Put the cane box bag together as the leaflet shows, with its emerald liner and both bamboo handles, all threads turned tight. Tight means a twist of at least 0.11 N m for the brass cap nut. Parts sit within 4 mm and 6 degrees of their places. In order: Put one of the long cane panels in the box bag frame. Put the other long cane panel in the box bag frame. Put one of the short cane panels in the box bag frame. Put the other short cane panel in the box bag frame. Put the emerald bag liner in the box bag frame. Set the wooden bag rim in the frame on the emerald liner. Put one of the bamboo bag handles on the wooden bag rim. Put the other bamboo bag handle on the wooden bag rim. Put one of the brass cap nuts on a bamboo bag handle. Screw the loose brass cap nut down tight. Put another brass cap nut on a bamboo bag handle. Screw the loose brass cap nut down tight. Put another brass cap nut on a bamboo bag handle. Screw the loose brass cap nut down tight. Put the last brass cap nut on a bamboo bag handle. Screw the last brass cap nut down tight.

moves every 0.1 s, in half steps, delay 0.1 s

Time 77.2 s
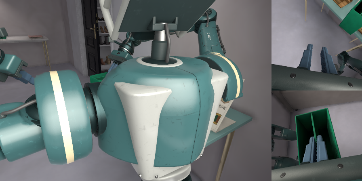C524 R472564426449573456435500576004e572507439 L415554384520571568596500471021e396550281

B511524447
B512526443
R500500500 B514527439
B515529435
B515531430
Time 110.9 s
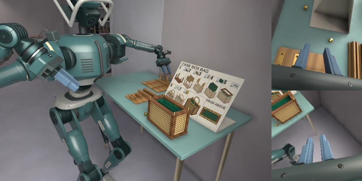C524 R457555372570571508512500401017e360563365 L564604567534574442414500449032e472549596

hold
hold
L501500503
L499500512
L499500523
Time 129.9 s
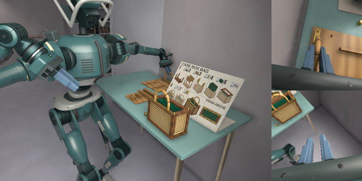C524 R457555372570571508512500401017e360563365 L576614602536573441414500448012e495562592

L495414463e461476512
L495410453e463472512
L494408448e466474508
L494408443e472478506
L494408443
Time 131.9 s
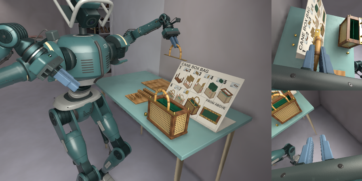C524 R457555371570571508512500401017e360562365 L566547528536573442414500448012e488541594

L486498395
L487498393
L486502395
L486506397
L487516400
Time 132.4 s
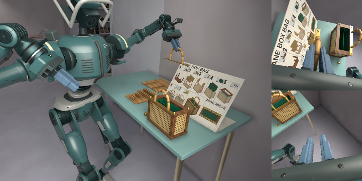C524 R457555371570571508512500401017e360562365 L562547500536573442414500449012e503539589

L486530405
L488546410
L489556416
L489564418
L488566420e555546443
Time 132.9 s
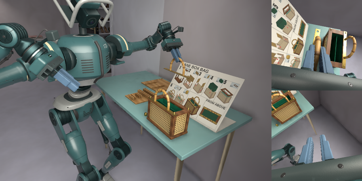C524 R457555371570571508512500401017e360562365 L559558475536573441414500448012e526550575

L488568420
L489564423
L491558434
L492546447
L494532465
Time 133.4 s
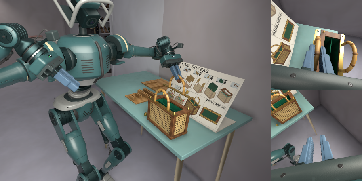C524 R457555371570571508512500401017e360562365 L557576455535573441414500448012e539563558

L497518479
L497508491
hold
hold
hold
L501500496
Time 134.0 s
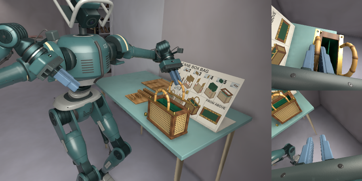C524 R457555371570571508512500401017e360563365 L556579451535573441414500448012e541567553

L497504491
L494506484
L492508480
L492508483
L495504489
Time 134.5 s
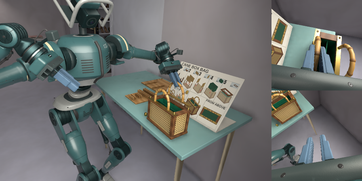C524 R457555371570571508512500401017e360563365 L555581447535573441414500449012e542569549

hold
hold
L500500500
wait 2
L500502500
L500504500
L500506500
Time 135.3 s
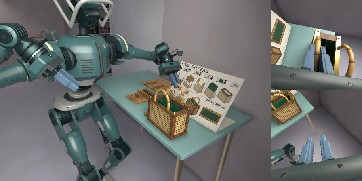C524 R457555371570571508512500401017e360563365 L554582446535573441414500449012e543569548

L500508500
L499510502
L499510502
L500510500
L500510500
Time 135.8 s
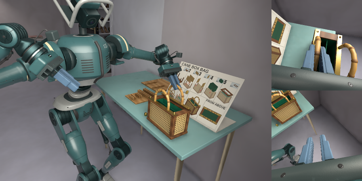C524 R457555371570571508512500401017e360563365 L554584446535573441414500448012e542570549

L500510500
L500508500
L500506500
hold
L500500500
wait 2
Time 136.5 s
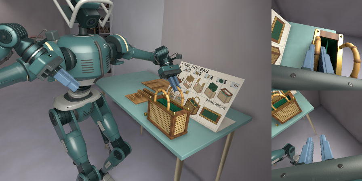C524 R457555371570571508512500401017e360563365 L555586446536572441414500449012e542571549

hold
hold
hold
L500500500500500500514
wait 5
L500488500
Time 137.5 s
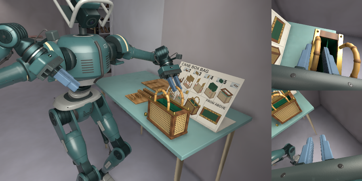C524 R457555371570571508512500401017e360563365 L555586446536572441414500449026e542571549

L499474502
L499456512
L501444527498502499509
L504448555498504499500
L506458578498504499500
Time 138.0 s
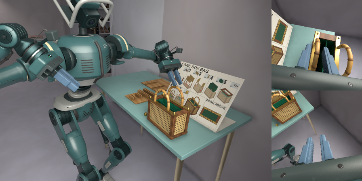C524 R457555371570571508512500401017e360563365 L555577449535572440414500449026e542567550

L507468594497504498500
L506476600497506498500
L505482602498508499500
L505486602497506501500e366388593
L508492604496504499500e364412568
